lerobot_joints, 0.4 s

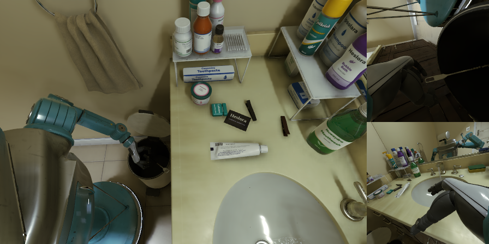R joints 59 65 -2 134 -83 67 -107, 483 -174 965, -8 83 -54, 100 8 -3, 96, tips 15 -12 123, 21 106 124, 4 106 125. L joints -23 35 -6 92 -41 31 -22, 318 300 419, 81 1 -58, 3 100 6, 23, tips 17 -21 107, 17 -73 108, 7 -43 74. Torso joints 72. Camera 507 -19 1397, -1 47 -88, 100 -4 -3
{"right_j1.pos": 58.9, "right_j2.pos": 64.6, "right_j3.pos": -2.4, "right_j4.pos": 133.7, "right_j5.pos": -82.5, "right_j6.pos": 67.0, "right_j7.pos": -107.4, "right_grip.pos": 100, "right_thumb_x.pos": 15.0, "right_thumb_y.pos": -12.0, "right_thumb_z.pos": 123.1, "right_index_x.pos": 21.2, "right_index_y.pos": 105.6, "right_index_z.pos": 124.3, "right_middle_x.pos": 4.0, "right_middle_y.pos": 106.3, "right_middle_z.pos": 125.3, "left_j1.pos": -23.0, "left_j2.pos": 35.2, "left_j3.pos": -5.7, "left_j4.pos": 92.0, "left_j5.pos": -41.2, "left_j6.pos": 31.3, "left_j7.pos": -21.6, "left_grip.pos": 24, "left_thumb_x.pos": 16.6, "left_thumb_y.pos": -20.6, "left_thumb_z.pos": 106.5, "left_index_x.pos": 16.7, "left_index_y.pos": -73.3, "left_index_z.pos": 107.6, "left_middle_x.pos": 6.6, "left_middle_y.pos": -43.5, "left_middle_z.pos": 74.4, "t1.pos": 72.1}

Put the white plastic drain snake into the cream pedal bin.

{"right_j1.pos": 59.0, "right_j2.pos": 64.6, "right_j3.pos": -2.5, "right_j4.pos": 133.7, "right_j5.pos": -82.5, "right_j6.pos": 67.0, "right_j7.pos": -107.4, "right_grip.pos": 100, "right_thumb_x.pos": 15.0, "right_thumb_y.pos": -12.0, "right_thumb_z.pos": 123.1, "right_index_x.pos": 21.2, "right_index_y.pos": 105.6, "right_index_z.pos": 124.3, "right_middle_x.pos": 4.0, "right_middle_y.pos": 106.3, "right_middle_z.pos": 125.3, "left_j1.pos": -31.9, "left_j2.pos": 38.2, "left_j3.pos": -3.0, "left_j4.pos": 104.8, "left_j5.pos": -41.0, "left_j6.pos": 25.5, "left_j7.pos": -19.6, "left_grip.pos": 33, "left_thumb_x.pos": 15.6, "left_thumb_y.pos": -14.6, "left_thumb_z.pos": 108.5, "left_index_x.pos": 15.4, "left_index_y.pos": -79.5, "left_index_z.pos": 108.6, "left_middle_x.pos": 6.6, "left_middle_y.pos": -43.5, "left_middle_z.pos": 74.6, "t1.pos": 72.1}
